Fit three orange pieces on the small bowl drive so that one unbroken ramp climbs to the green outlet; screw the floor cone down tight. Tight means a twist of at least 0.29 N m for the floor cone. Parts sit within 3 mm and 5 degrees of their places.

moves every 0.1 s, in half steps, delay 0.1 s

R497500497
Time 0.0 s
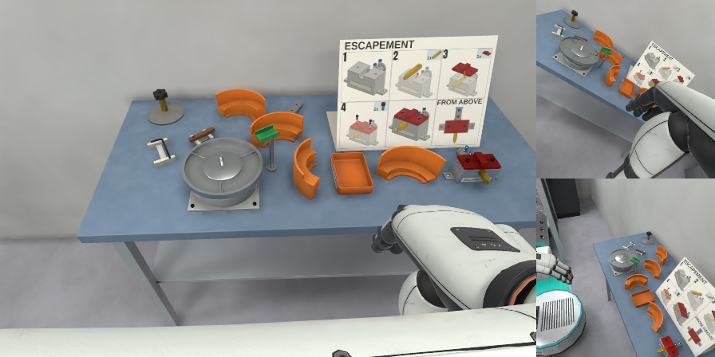C548 R537596289500600499507501600137t521485675i530648677m506649678r482650673l460647646e439517240

hold
Ri501500500m501500500r500485502l500497502
Ri503500500m502500500r501441491l502469509
Rm503500500r502416458l509424494
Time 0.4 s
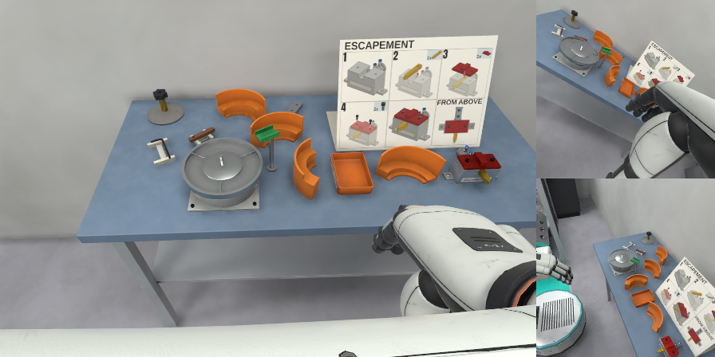C548 R537596289500600499507501600137t521485675i530648677m506649678r482640674l460645647e439517240

R498502499i503501500r503429424l510414454
Rr501468434l507445436
Rr501494465l501486451
Rl501501482
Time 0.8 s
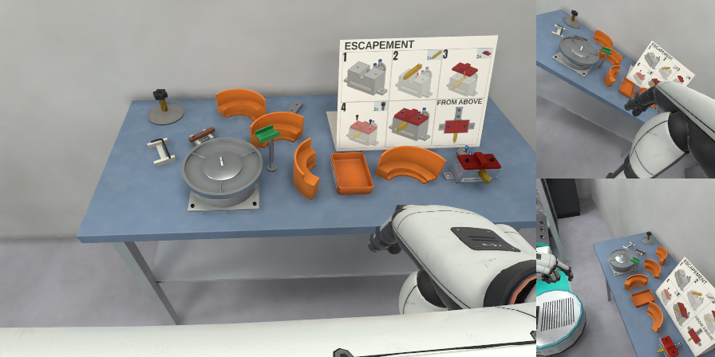C548 R537596289500600499507501600137t521484675i534649677m509649678r485557599l470553599e439517240

Ri500499500r501500497l501501491
R495498515500506500500t500506502i500494501m500494500
R490494539500514500500t500511502i500489501m500488500
R485490567500524500500t500511501i500493499m500488500
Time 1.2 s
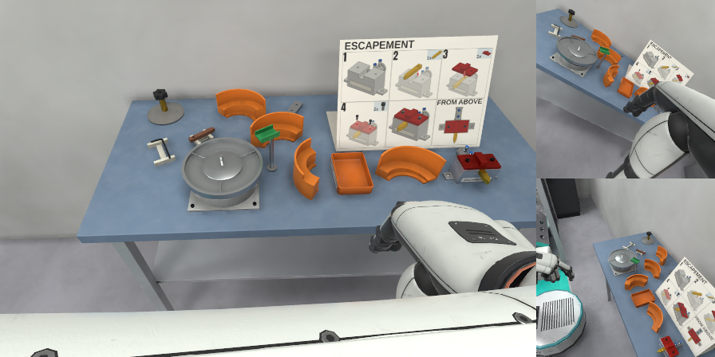C548 R537596291499600499511501599135t521487676i533640680m509646678r486557594l470555585e439517240

R481490589501532498500t500511500m500488500
R480490599501534498500t500509499i500495498m500488500
R478490603503536499500t500511500i500489500m500488500
R480492605503538497500t500512500i500488500m500488500
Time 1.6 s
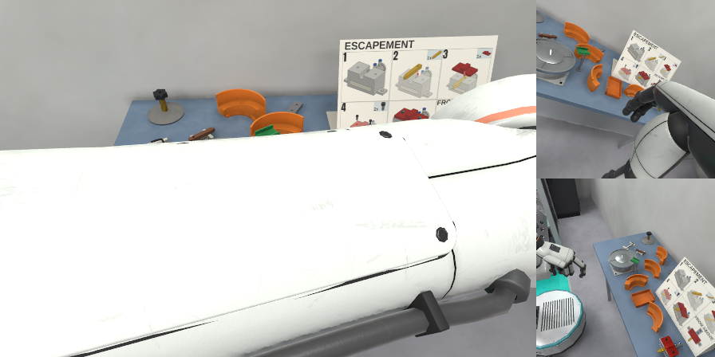C548 R533594314498600498537503593104t522504677i534630678m509627678r486557593l470555585e434517239

R478498605503536497500t500512500i500487500m500488500
R479506601503536497500t500511500i500488500m500488500
R480512597503536497500t500510500i500488500m500488500
R480516597503534497500t500510500i500488500m500488500
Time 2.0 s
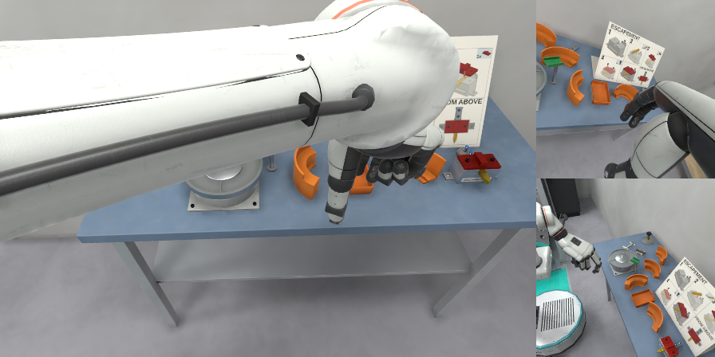C548 R530594333498600498559502581077t522516677i534615678m509614678r486557593l470555585e435517240

R481522595503532497500t500509500i500489500m500495500
R479530594503532497500t500509500i500495500m500495500
R480536597501534496500t500498500i500499500m500499500
R480540597501534496500t500507499i500495499m500493499r500501499l500501498
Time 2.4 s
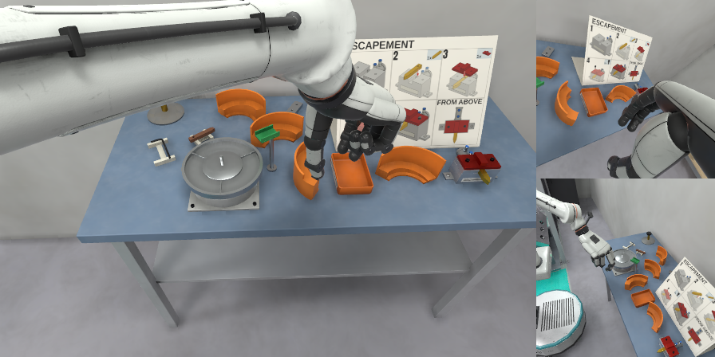C548 R527599354499600499577502564056t522527677i533604678m509605678r486557593l470555585e441518248

R480546599501534496500t500502500i500498500m500498500r500501500l500501500
R480550597503534499500t500505500r500500501
R481552595503534499500t500509499i500496500m500496499r500500499l501500499
R483554589501532496500t500501500i500501500m500501500r500500501l501499500
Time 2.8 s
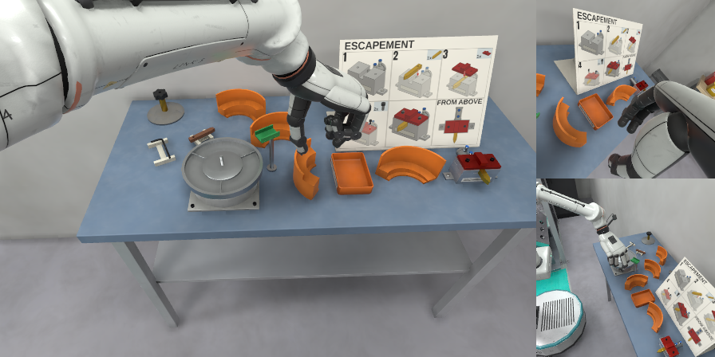C548 R523610378499600500592501539048t522532676i534601678m509601678r486557593l470556584e449525271

R482556591501532496500i500501500
R482562587501530498500r500500501l500500501
R483568571501526498500
R488576553501518498500
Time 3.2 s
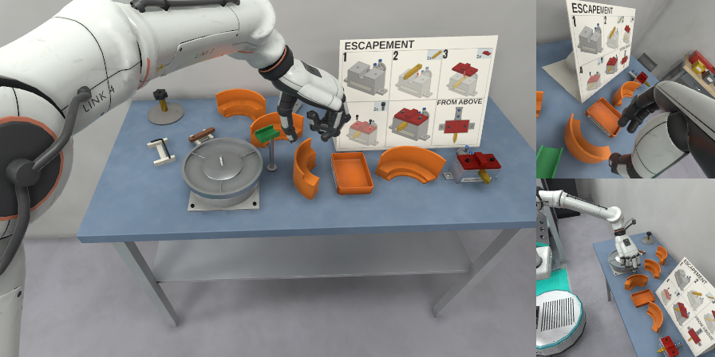C548 R520621396500600500598500519050t522531677i534602678m509602678r486557594l470555585e452534287

R493580527503510499500
R495578507
R499566497
R499548497
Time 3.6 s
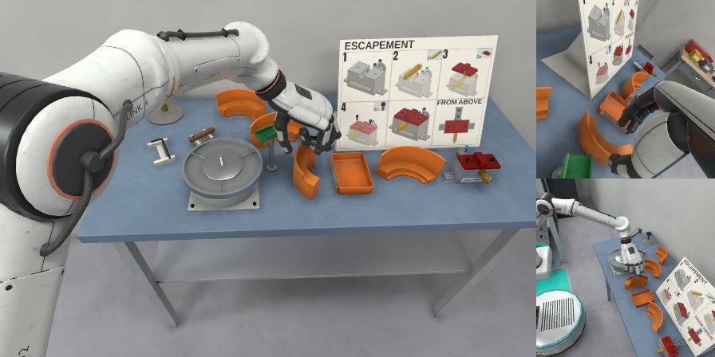C548 R519639401500600500599500512050t522531677i534602678m509602678r486557594l470556585e454544299

R499524497
R497506497500500500500
hold
hold
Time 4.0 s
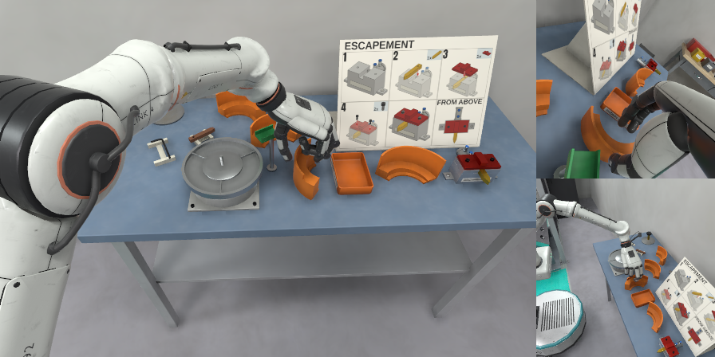C548 R519642401500600500599500512050t522531677i534602678m509602678r486557594l470556585e454545300

hold
hold
R498500495
hold
R497500497
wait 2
R499502497
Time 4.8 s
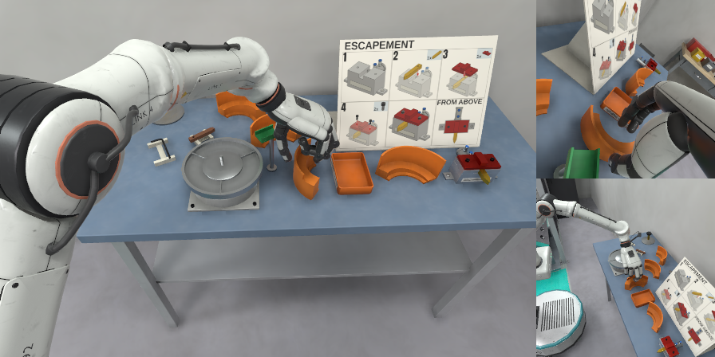C548 R519642401500600500599500512050t522531677i534602678m509602678r486557594l470556585e454545299

R497518497
R497536497
R496544499501498498500
R496538499
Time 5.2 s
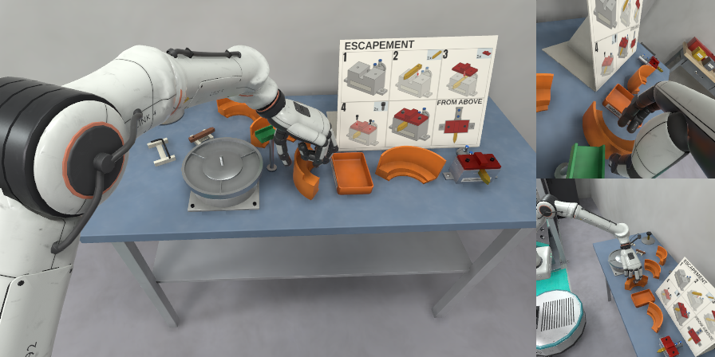C548 R519648401500600500599500513050t522531677i534602678m509602678r486557594l470556585e455546301

R495522496
R497506497
hold
hold
R499516497t500503500i500498500m500498500
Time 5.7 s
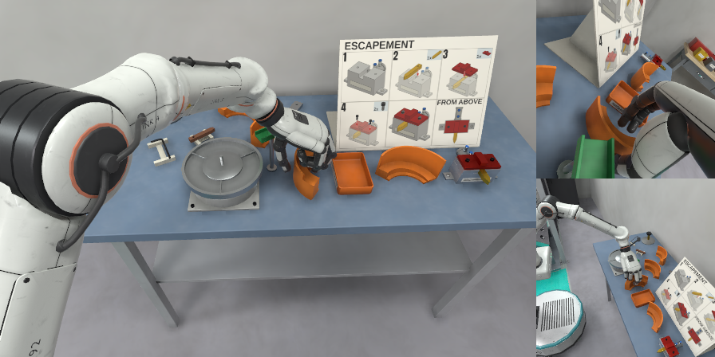C548 R519651401501600500599499513050t522531677i534602678m509602678r486557594l470556585e455547301

R499528497t500509500i500492500m500492500
R499522497t500512500i500488500m500488500
R499506497t500511500i500488500m500488500
R497500497t500510500i500489500m500489500
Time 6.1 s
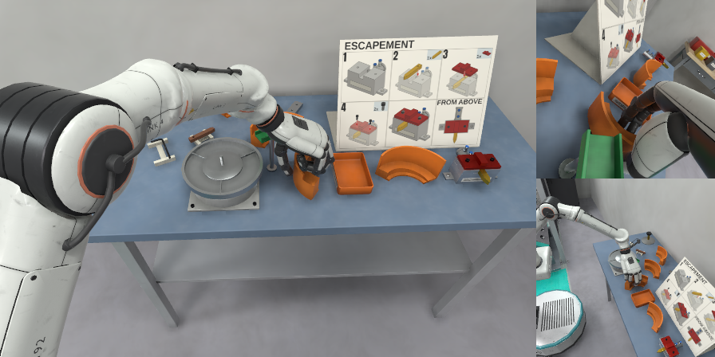C548 R519655401500600500599500513032t522540677i534593678m509593678r486557594l470556585e455548303

R497502497500502500500t500507498i499497499m500498499r500500499l500500499
R496502499t502522492i498492496m500493495r500500496l501500496
R496500499t504535486i497486494m499487492
R499484497500498500500t504534487i498485494m499485493r500500496l501501496
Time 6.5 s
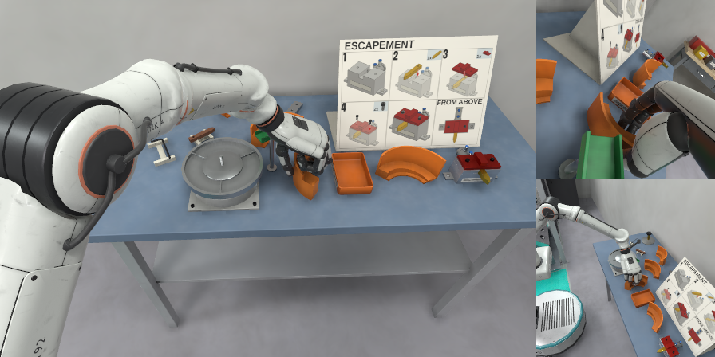C548 R519655401500600500599500513029t521541677i533591678m509591678r486557593l470556583e455548303

R499464497t504534487i498481494m499482493r500500496l501501496
R498452499t503533488r500500496
R498452499r500501496l501501497
R498458499r500501496l500501497
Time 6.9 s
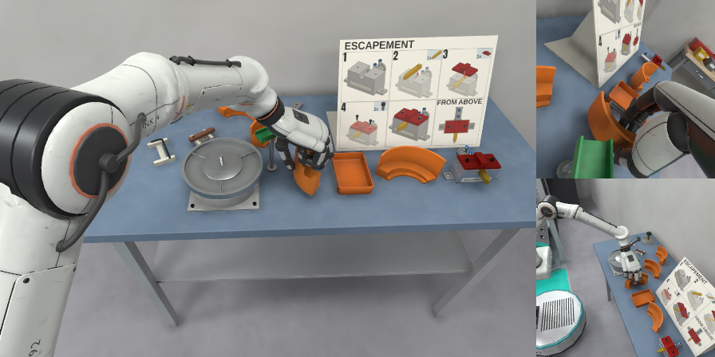C548 R519648401500600500599500513027t522543676i534591678m509592677r486557587l470557578e454546300

R499468497
R497482497r499501496l500501497
hold
hold
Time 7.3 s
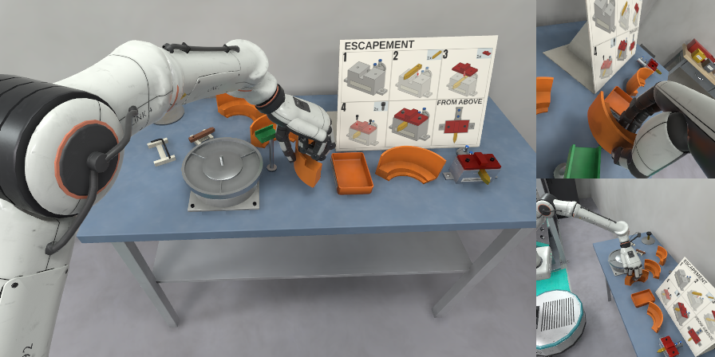C548 R519643401500600500599500513027t522543676i534591678m509592677r486558583l470558575e454544299

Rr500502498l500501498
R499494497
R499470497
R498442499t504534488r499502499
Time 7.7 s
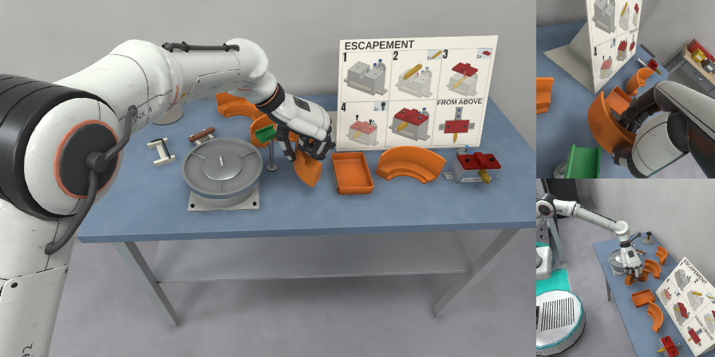C548 R519642401500600500599500513027t522543676i534591678m509592677r486560580l469559572e454544299

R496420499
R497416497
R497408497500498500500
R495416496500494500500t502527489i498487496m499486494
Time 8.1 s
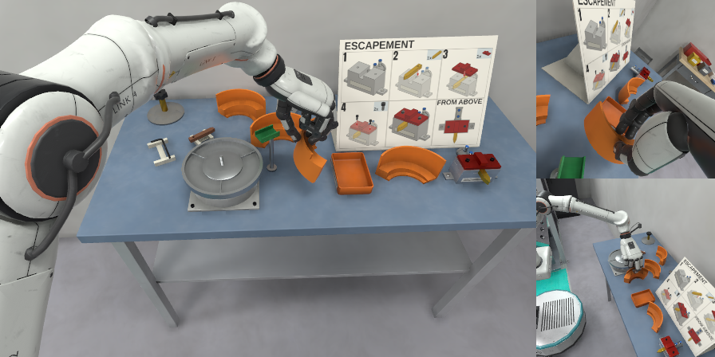C548 R519622401501600500599499514000t524566669i532579674m508577672r485561579l469559572e452540295

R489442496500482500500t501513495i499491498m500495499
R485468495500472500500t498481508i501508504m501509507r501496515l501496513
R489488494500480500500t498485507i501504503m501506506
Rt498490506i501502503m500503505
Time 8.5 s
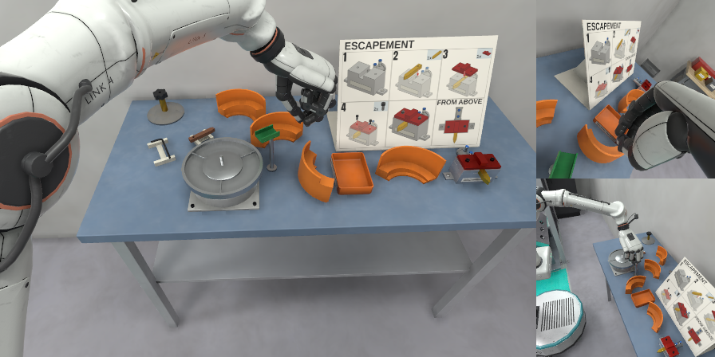C548 R517613400501600500596499528007t522554675i533584677m509582677r486557591l470555582e451535289

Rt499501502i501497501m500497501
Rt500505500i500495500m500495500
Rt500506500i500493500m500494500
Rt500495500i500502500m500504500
